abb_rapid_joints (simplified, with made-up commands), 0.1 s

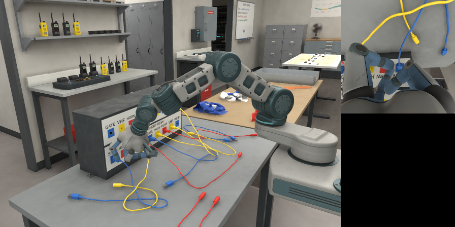R joints 15 -70 49 75 33 34 -9, 656 308 92, 52 -5 -86, 67 65 37, 34, tips 0 -25 127, -23 0 98, 0 29 157, -28 0 158. Torso joints 585. Base. Camera -8 963 571, 54 -78 -31, -83 -56 -2
MoveAbsJ [14.8,-70.1,49.2,75.0,33.0,34.3,-8.7], v10, fine, tool0;
g_MoveTo 34.2;
Set_thumb [0.0,-24.6,127.0];
Set_index [-23.4,0.0,98.5];
Set_middle [0.0,28.5,157.3];
Set_ring [-28.3,0.0,157.5];
Set_torso [585.4];
Set_base [0.0,0.0,0.0];

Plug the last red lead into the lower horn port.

MoveAbsJ [12.8,-74.4,46.7,78.8,40.3,38.9,1.6], v300, fine, tool0;
g_MoveTo 33.8;
Set_index [-23.4,0.0,98.4];
Set_ring [-28.1,0.0,157.5];
Set_base [-0.1,0.0,0.0];
